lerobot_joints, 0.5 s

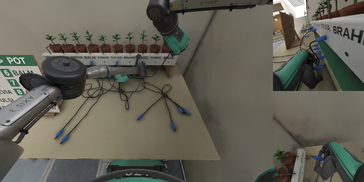R joints 127 28 -110 98 -99 104 9, 563 -160 284, 65 -1 -76, -33 -90 -27, 2, tips 17 34 106, 19 57 108, 7 45 63, -10 43 56, -22 42 50. L joints 89 1 -114 54 -126 98 -22, 629 111 30, 41 19 -89, 3 -98 -19, 2, tips 17 -34 106, 18 -57 109, 7 -45 63, -10 -44 55, -22 -42 50. Torso joints 242. Base. Head 0 43. Camera 137 0 489, 64 0 -77, 0 -100 0
{"right_j1.pos": 126.7, "right_j2.pos": 28.3, "right_j3.pos": -110.1, "right_j4.pos": 97.5, "right_j5.pos": -98.8, "right_j6.pos": 103.7, "right_j7.pos": 8.8, "right_grip.pos": 2, "right_thumb_x.pos": 17.4, "right_thumb_y.pos": 34.1, "right_thumb_z.pos": 106.0, "right_index_x.pos": 18.5, "right_index_y.pos": 57.0, "right_index_z.pos": 107.7, "right_middle_x.pos": 6.7, "right_middle_y.pos": 44.8, "right_middle_z.pos": 62.7, "right_ring_x.pos": -10.1, "right_ring_y.pos": 42.9, "right_ring_z.pos": 55.9, "right_little_x.pos": -21.9, "right_little_y.pos": 41.8, "right_little_z.pos": 50.5, "left_j1.pos": 89.4, "left_j2.pos": 0.6, "left_j3.pos": -113.9, "left_j4.pos": 53.9, "left_j5.pos": -126.3, "left_j6.pos": 97.5, "left_j7.pos": -21.9, "left_grip.pos": 3, "left_thumb_x.pos": 17.0, "left_thumb_y.pos": -33.8, "left_thumb_z.pos": 106.4, "left_index_x.pos": 18.3, "left_index_y.pos": -57.0, "left_index_z.pos": 108.8, "left_middle_x.pos": 6.6, "left_middle_y.pos": -45.5, "left_middle_z.pos": 62.6, "left_ring_x.pos": -9.8, "left_ring_y.pos": -43.8, "left_ring_z.pos": 55.4, "left_little_x.pos": -21.8, "left_little_y.pos": -42.5, "left_little_z.pos": 50.3, "t1.pos": 242.0, "forward.pos": 0.0, "left.pos": 0.0, "turn_left.pos": 0.0, "pan.pos": 0.1, "tilt.pos": 42.9}

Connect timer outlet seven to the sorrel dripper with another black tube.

{"right_j1.pos": 126.6, "right_j2.pos": 28.3, "right_j3.pos": -110.2, "right_j4.pos": 97.4, "right_j5.pos": -98.8, "right_j6.pos": 103.7, "right_j7.pos": 8.7, "right_grip.pos": 0, "right_thumb_x.pos": 18.7, "right_thumb_y.pos": 44.9, "right_thumb_z.pos": 101.0, "right_index_x.pos": 20.4, "right_index_y.pos": 46.1, "right_index_z.pos": 101.8, "right_middle_x.pos": 6.7, "right_middle_y.pos": 44.9, "right_middle_z.pos": 62.7, "right_ring_x.pos": -10.1, "right_ring_y.pos": 42.4, "right_ring_z.pos": 56.0, "right_little_x.pos": -21.5, "right_little_y.pos": 42.0, "right_little_z.pos": 51.2, "left_j1.pos": 88.9, "left_j2.pos": -1.2, "left_j3.pos": -114.0, "left_j4.pos": 50.1, "left_j5.pos": -126.4, "left_j6.pos": 96.4, "left_j7.pos": -23.6, "left_grip.pos": 0, "left_thumb_x.pos": 18.2, "left_thumb_y.pos": -41.0, "left_thumb_z.pos": 103.2, "left_index_x.pos": 19.7, "left_index_y.pos": -48.8, "left_index_z.pos": 104.9, "left_middle_x.pos": 6.6, "left_middle_y.pos": -45.5, "left_middle_z.pos": 62.7, "left_ring_x.pos": -9.9, "left_ring_y.pos": -43.9, "left_ring_z.pos": 55.4, "left_little_x.pos": -21.4, "left_little_y.pos": -42.5, "left_little_z.pos": 50.2, "t1.pos": 242.0, "forward.pos": 0.1, "left.pos": 0.0, "turn_left.pos": 0.0, "pan.pos": 0.0, "tilt.pos": 42.9}
